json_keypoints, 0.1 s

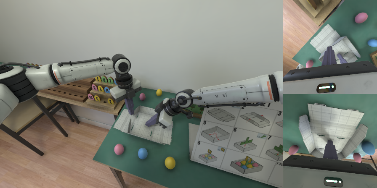R 486 41 19, 8 51 -86, -99 13 -1, 0. L 500 136 77, -1 -9 -100, 75 -66 5, 0. Base. Camera 150 16 505, 75 14 -64, 19 -98 0
{"right": {"points": [476.9, -19.7, 121.7, 495.9, 40.1, 19.0, 476.0, 42.7, 18.8]}, "left": {"points": [501.6, 146.6, 197.0, 507.9, 128.9, 78.0, 492.8, 142.1, 76.9]}, "base": [0.0, 0.0, 0.000]}

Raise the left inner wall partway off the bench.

{"right": {"points": [477.1, -19.9, 104.1, 495.1, 38.0, 0.0, 475.2, 40.6, 0.0]}, "left": {"points": [505.6, 169.2, 182.4, 509.5, 154.8, 62.9, 498.8, 171.7, 62.2]}, "base": [-0.1, 0.0, 0.000]}
